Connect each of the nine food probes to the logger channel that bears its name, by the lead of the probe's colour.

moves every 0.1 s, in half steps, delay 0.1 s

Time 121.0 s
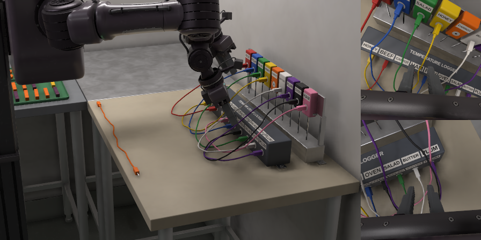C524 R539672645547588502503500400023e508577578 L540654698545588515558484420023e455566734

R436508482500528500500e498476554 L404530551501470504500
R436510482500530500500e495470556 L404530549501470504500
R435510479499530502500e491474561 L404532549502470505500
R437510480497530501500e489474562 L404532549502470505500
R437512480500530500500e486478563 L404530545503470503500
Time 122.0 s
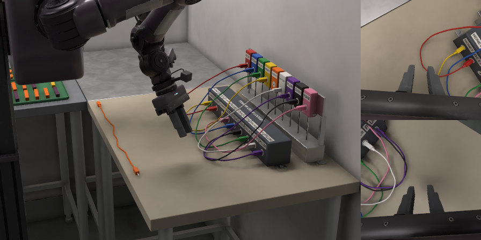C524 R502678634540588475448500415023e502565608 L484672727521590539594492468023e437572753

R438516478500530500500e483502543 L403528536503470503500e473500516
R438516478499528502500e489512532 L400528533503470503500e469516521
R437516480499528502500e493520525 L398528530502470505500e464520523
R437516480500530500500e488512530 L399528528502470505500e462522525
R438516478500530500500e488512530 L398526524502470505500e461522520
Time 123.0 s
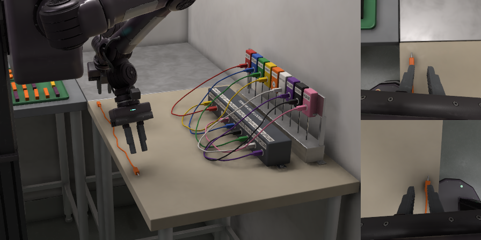C524 R471687624522588459412500453023e497573624 L434687742491589545598499520023e418580763

L486502497
R497500497 L495498496500498500500
L499498497
hold
hold
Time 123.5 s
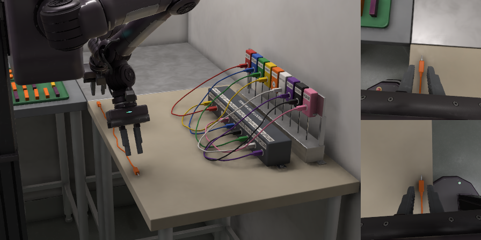C524 R468688623518588457408500461023e497575624 L428688742486588545596500530023e417581764

L499498497
L499498496
R500500494 L500498494
L500498494
hold
hold
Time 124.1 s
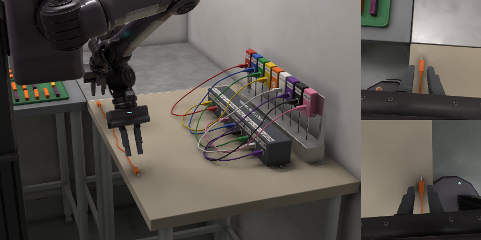C524 R468688623518588457408500461023e498575623 L428688742486588545596500530023e418581763

hold
R500508494500502500500 L499506504
R503520491500504500500 L499516510
R504530489500506500500 L498528512502498501500
R501538490500506500500 L497538509
R500536494500506500500 L499536504500498500500e503524503
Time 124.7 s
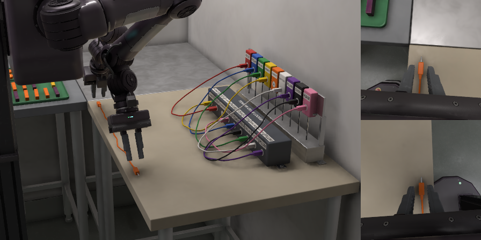C524 R469692621517588456407500464023e498578623 L428692744486588545595500530023e417582764

R499528496 L500528500e493526502
R497518497502502501500 L498518499
R497512497 L498510499
hold
hold
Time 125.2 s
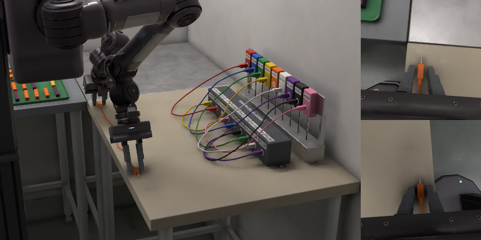C524 R469699621515588456406500467023e498583623 L428699745485588545595500531023e417588764

R499500497500500500477 L499498497500500500477
hold
hold
R499498497
hold
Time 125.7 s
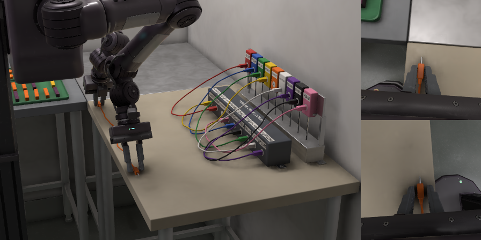C524 R469699621515588456406499467023e498583624 L428699745485588544595500531013e417588764

hold
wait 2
R502486501 L501488496
R507468505501498498500 L507474492500502500500
R522448516501490498500 L521460482500512500500
R539434528500480500500 L536450475500522500500
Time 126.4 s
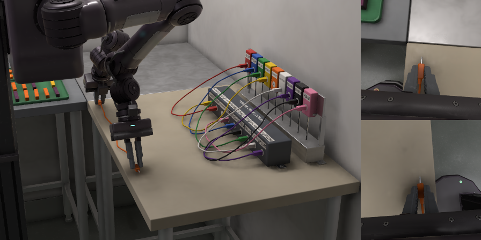C524 R470696621516588456406500466011e499581623 L429697744486588544595500530011e417586764

R555430536500470500500 L552450467500530500500
R564434541500464500500e486430493 L561458464502534501500
R567438545500464500500e484432492 L565464459503536499500e568464464
R568440547500464500500 L568468458501536498500e574446458
R569442550500464500500 L568470458500538500500e561450458
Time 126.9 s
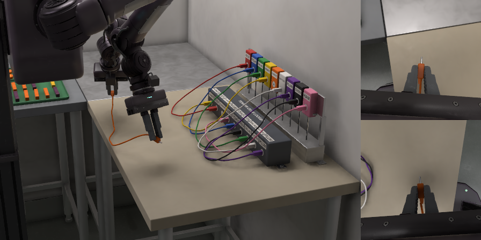C524 R483680631526588461417500444011e496562620 L441686737497588547600500506011e429580759

R571446550501462498500 L568472458500538500500e544464465
R571448550501462498500 L568476458500536500500e533476473
R573450553500462500500 L570480457500536500500e527484478
R574452556500464500500 L574484458498536499500e522486478
R573456557500464500500 L573486460500538500500
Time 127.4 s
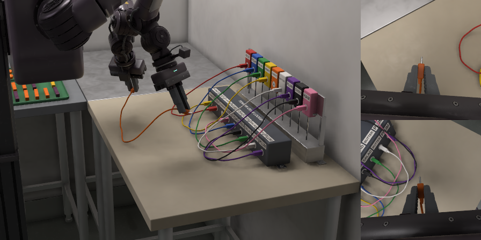C524 R503664645538588473442500419011e492549616 L461678726513588545596500471011e442570749

R575460558500462500500 L575486461501538498500
R574466560503462499500 L575488461501536498500
R573472564503462499500 L575492461498536499500e506506496
R572480566500462500500 L575494461498538499500
R573488570500462500500e511526510 L574498464500538500500
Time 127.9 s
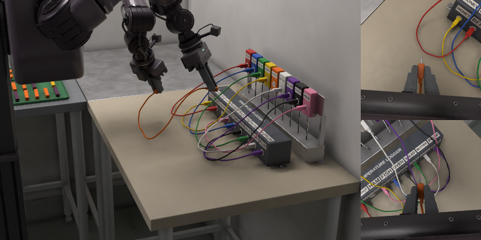C524 R526653664545588489477500403011e490545614 L484675714530588536577500436011e447569745

R573498570503462499500e525544509 L576500465501538498500
R574508566503462499500e532560505 L576500465500538500500
R575514558500462500500e532566507 L573500466500538500500
R566522547500464500500e526562505 L566502468499536497500
R552524533503466499500e520552503 L552502474499534497500e503514503
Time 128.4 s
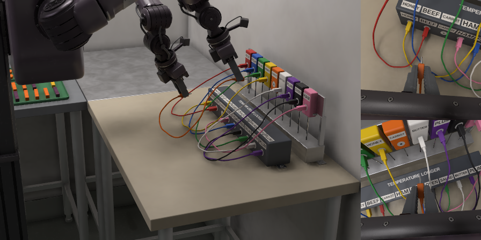C524 R547653683546589505513499401011e496556616 L505676705540588523549500413011e450569742

R533520520503476499500e515540501 L534502482500524500500e497522508
R518514509501486498500e510530501 L519500490500514500500e498522506
R506506502 L506498496
hold
R497500497
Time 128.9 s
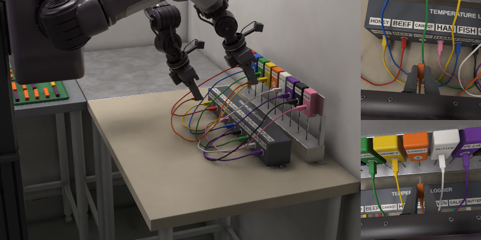C524 R557658689545588515532500405011e499565616 L515676701545588515532500405011e450572743

hold
L499500497
hold
hold
hold
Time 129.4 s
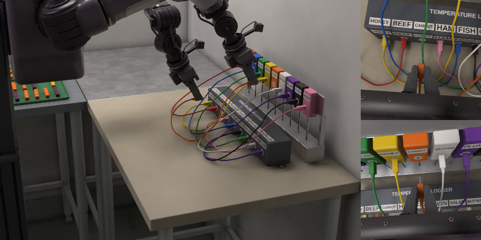C524 R557658689545588515532500405011e499565616 L515676701545588515532500405011e450572743

hold
R503502499 L499508510
R508506501 L501522522
R513510505 L510540525
R519510507 L520554522e502556507
R519508507e502534513 L525556507
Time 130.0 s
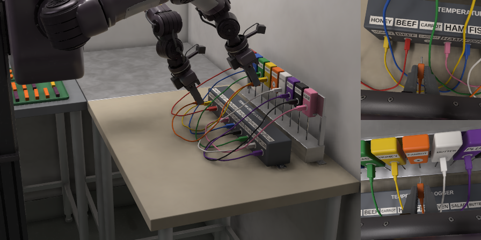C524 R559660690545588515532500405011e499567617 L517683706544588515532500405011e449575744

R518506504e502534511 L527548495
R515504499 L531528485
R511502500 L526512486
R506498500 L522500493
R502498501 L513498498
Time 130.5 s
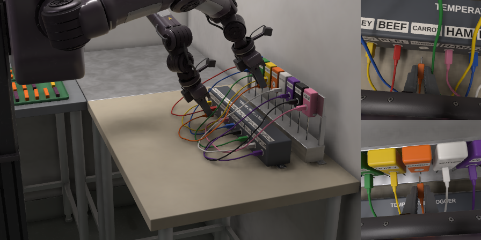C524 R564662692545588515532500405011e499572620 L525693705544588515532500405011e453585740

R506498502e499522510 L510498501
R510498501e499526510 L512500502
R515498501e495524513 L514498503
R515498501 L516498503
R518498504 L521498507
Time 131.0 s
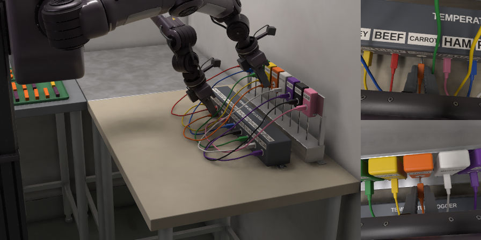C524 R568662693545588515532500405011e499576622 L529693706544588515532500405011e455586739

R525498507e484540533 L527498507
R535500510 L537498511
R540500512 L544498513
R535498510 L540498512
R531502509504500495500 L537498511
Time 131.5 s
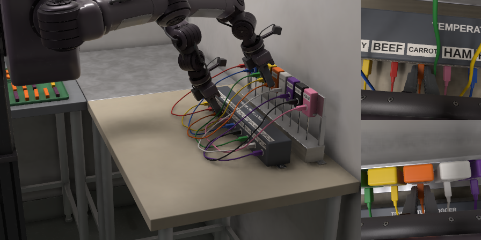C524 R570662694543589513532499405011e493585631 L532693707542590515531501405011e456587736

R513504500e526488467 L514498503
R493502495 L495498496
R493498495 L495498496
R496498499 L499498497
R500498500
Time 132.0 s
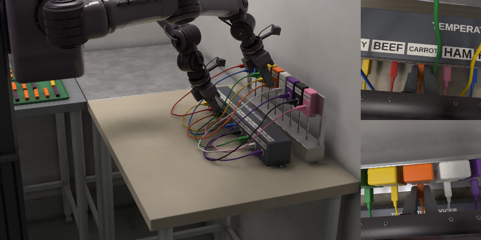C524 R571662694544589514532500405011e498582624 L532693707544589515532500405011e456586737

hold
hold
hold
R497498497500500500500
hold
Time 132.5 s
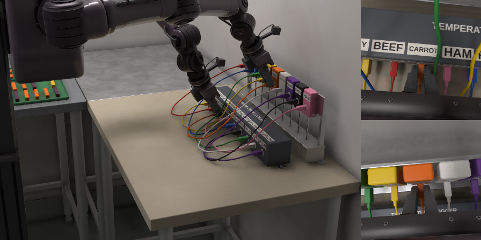C524 R571662694544589514531499405011e498582625 L532693707544588515532500405011e456586737

hold
hold
R497498497500500500512 L501498498500500500512
hold
hold
hold
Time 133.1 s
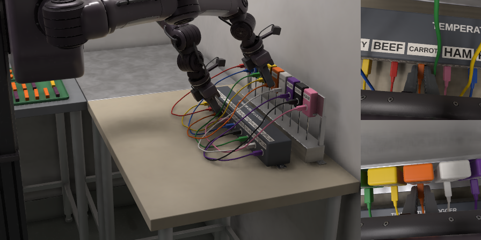C524 R571662694544589514531499405011e497582625 L532693707544589515532500405011e456586737

hold
hold
hold
R492486493503498499500 L494490498
R488474492 L491478497
R481456476 L486460497
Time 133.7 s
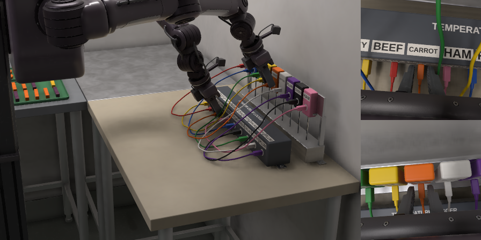C524 R570661694544588515532500405023e498581623 L532692707544589515532500405023e456586738

R468440459 L479444499
R461446436 L470436508
R455468416 L465438515
R454484408 L462444523
R456492408 L458450530
